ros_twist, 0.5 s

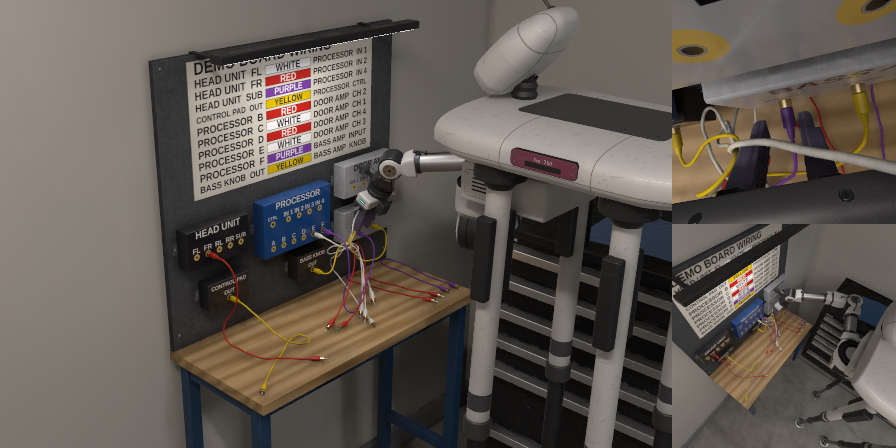R 785 -196 186, 45 2 -89, 2 -100 -1, 26. Camera -781 1483 1117, 65 -66 -38, -71 -71 0

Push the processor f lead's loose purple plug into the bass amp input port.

twist: {linear: {x: -0.085, y: 0.158, z: 0.152}, angular: {x: -0.07, y: 0.19, z: 1.05}}
gripper: {position: 0.026}
